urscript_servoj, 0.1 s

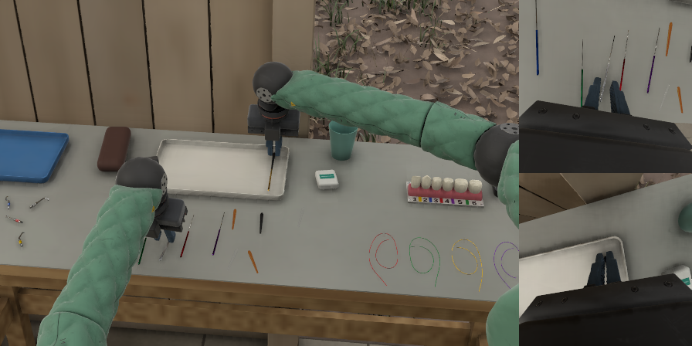R joints 77 52 -75 63 -112 84 67, 962 -637 28, 13 -19 -97, -83 -56 0, 6. L joints 78 3 -79 64 -104 69 -3, 934 -260 37, 18 -36 -92, -89 -46 0, 18. Torso joints 574. Camera 27 538 1069, 51 -62 -59, -77 -64 0
servoj([1.3412, 0.9047, -1.3174, 1.1031, -1.9540, 1.4649, 1.1752]) # right
rq_move(242) # right
servoj([1.3630, 0.0482, -1.3874, 1.1183, -1.8164, 1.2107, -0.0572]) # left
rq_move(212) # left
set_torso([0.574])

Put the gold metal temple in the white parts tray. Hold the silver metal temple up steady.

servoj([1.3322, 0.9014, -1.3184, 1.0979, -1.9550, 1.4555, 1.1754]) # right
rq_move(218) # right
